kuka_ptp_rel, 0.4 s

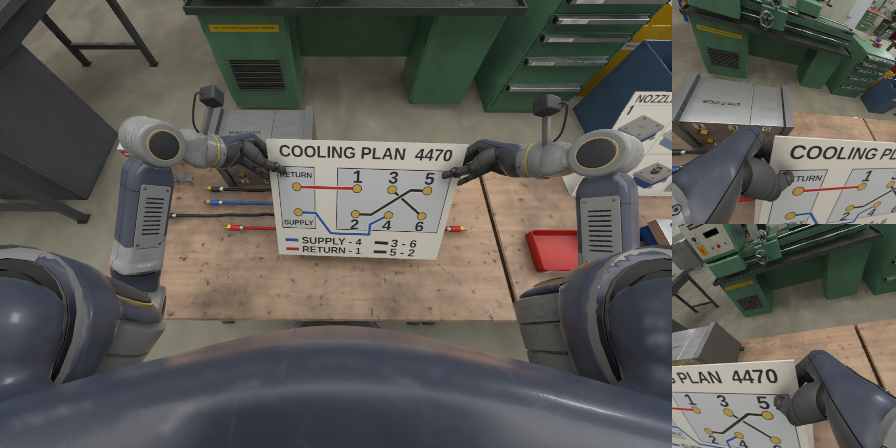R joints 89 46 -73 109 77 -82 43, 421 -246 1116, -10 76 -65, 91 -19 -37, 0, tips 16 40 123, 18 53 125, 3 52 124, -13 51 122, -27 51 110. L joints 65 33 -65 114 58 -86 56, 434 119 1117, -16 -75 -64, -92 -12 37, 0, tips 15 -41 123, 16 -53 125, 3 -53 125, -12 -52 122, -27 -51 110. Torso joints 738. Base. Head 0 66. Camera 94 -3 1575, 41 0 -91, 0 -100 0

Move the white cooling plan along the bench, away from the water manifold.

R: PTP_REL {A1 -0.13, A2 0.02, A3 -0.02, A4 0.08, A5 -0.11, A6 0.04, A7 0.18}
R: SET_thumb({thumb_x -1.2, thumb_y -0.7, thumb_z 0.3})
R: SET_index({index_x -0.1, index_y -1.1, index_z -0.7})
L: PTP_REL {A1 0.10, A2 0.00, A3 0.05, A4 -0.12, A5 0.12, A6 0.00, A7 -0.18}
L: SET_index({index_x -0.5, index_y 1.3, index_z 0.1})
SET_base({forward 23.7, left -86.1, turn_left -0.27})
